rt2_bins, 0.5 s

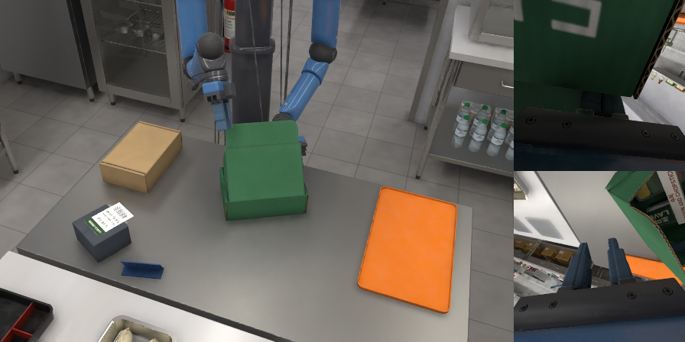R 514 -109 292, 57 16 -80, -78 43 -47, 26. L 486 118 114, 99 13 -2, -13 99 -2, 6. Base. Camera 1646 -105 1111, -75 6 -66, 5 100 3

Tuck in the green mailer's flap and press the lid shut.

0 122 172 122 80 147 180 64 128 128 128 128 128 128 244 128 128 128
